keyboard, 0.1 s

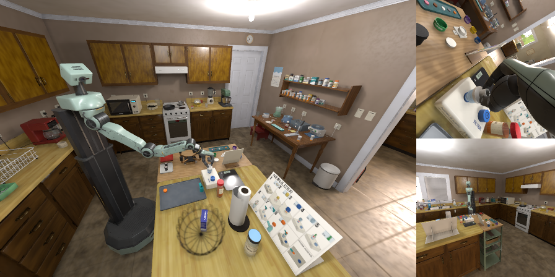R 20 770 916, 20 95 -25, 88 -6 48, 6, tips 16 38 147, 21 73 149, 9 54 76, -14 51 67. Base. Camera 1822, 1 49 87, 100 -1 0

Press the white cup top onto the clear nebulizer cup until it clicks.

> f2 x6
